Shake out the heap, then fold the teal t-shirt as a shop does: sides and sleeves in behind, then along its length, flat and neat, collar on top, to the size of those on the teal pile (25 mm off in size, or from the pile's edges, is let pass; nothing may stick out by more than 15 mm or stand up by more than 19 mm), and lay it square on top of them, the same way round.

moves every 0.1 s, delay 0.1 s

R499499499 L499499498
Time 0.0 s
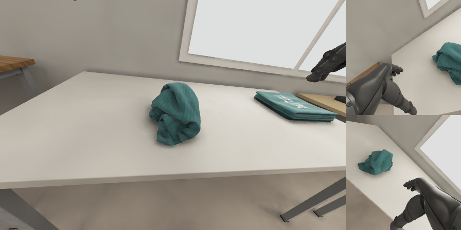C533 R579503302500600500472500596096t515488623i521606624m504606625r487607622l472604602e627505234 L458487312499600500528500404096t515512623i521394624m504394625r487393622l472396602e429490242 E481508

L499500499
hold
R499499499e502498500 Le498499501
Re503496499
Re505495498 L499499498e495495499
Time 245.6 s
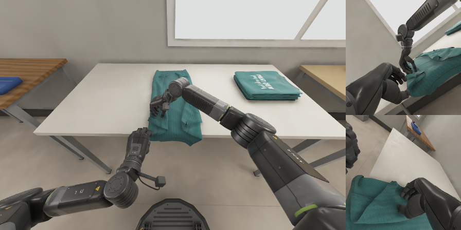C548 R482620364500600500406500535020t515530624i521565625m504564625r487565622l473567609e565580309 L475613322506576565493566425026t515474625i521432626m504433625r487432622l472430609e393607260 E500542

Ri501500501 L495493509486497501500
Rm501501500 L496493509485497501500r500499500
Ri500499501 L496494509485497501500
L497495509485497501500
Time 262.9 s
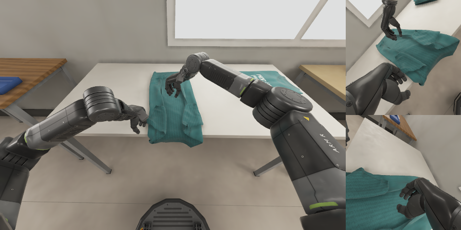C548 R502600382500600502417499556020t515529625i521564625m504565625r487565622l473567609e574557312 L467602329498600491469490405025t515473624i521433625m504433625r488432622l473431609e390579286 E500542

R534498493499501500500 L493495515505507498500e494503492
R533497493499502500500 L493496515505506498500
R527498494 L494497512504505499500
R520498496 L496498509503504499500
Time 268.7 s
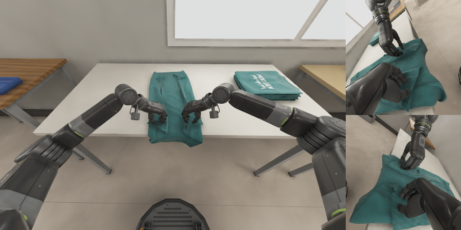C548 R524619352500600500405500532016t515531624i521562625m504563625r487563622l472565609e605569295 L482619350500600500404501470016t515469625i521438625m504438625r488437622l472435609e404588293 E500542

R497500499 L501499499
R495499499 L502499499
R494499499 L502499499
R493499499 L502499499
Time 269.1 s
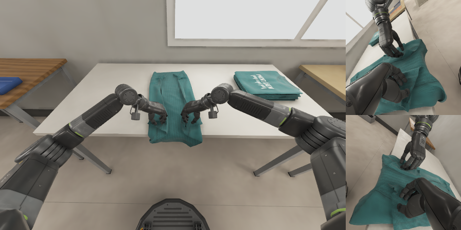C548 R522620352500600500405500532016t515531624i521562625m504563625r487563622l472565609e605569296 L483619350501600500404501470016t515469625i521438625m504438625r488437622l472435609e404588293 E500542

R493499499 L502499499
R495499499
R496499499 L501499499
hold
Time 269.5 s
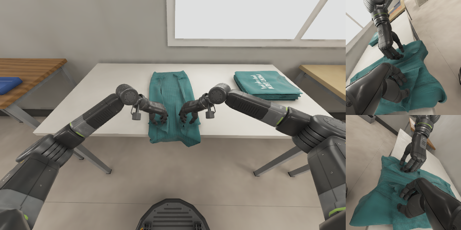C548 R520620352500600500405500532016t515531624i521562625m504562625r487563622l472565609e603569297 L483619350501600500404501470016t515469625i521438625m504438625r488437622l472435609e404588293 E500542

hold
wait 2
R501499499
R503499499
R505499499
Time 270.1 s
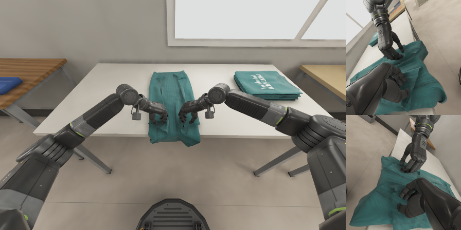C548 R520620352500600500405500532016t515531624i521562625m504563625r487563622l472565609e603569297 L484619350501600500404501470016t515469625i521438625m504438625r488437622l472435609e405588293 E500542

R506499499
R507499499
R507499499
R507499499
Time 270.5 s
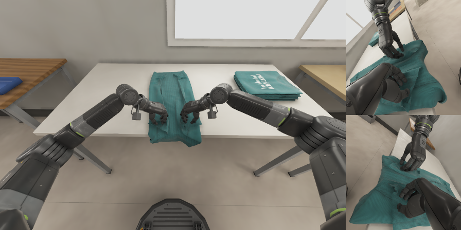C548 R522620352500600500405500532016t515531624i521562625m504563625r487563622l472565609e604569296 L484619350501600500404501470016t515469625i521438625m504438625r488437622l472435609e405588293 E500542

R507499499
R506499499
R504499499
hold
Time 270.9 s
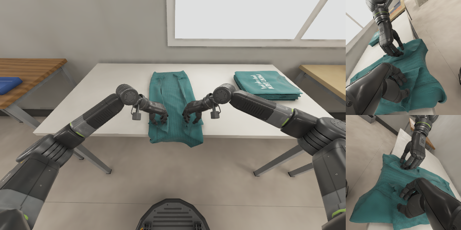C548 R525620352500600500405500532016t515531624i521562625m504563625r487563622l472565609e606569295 L484619350501600500404501470016t515469625i521438625m504438625r488437622l472435609e404588293 E500542

hold
hold
R500493499 L500492499
R500486500 L500485499
R500477500501501500500 L499476500500498500500
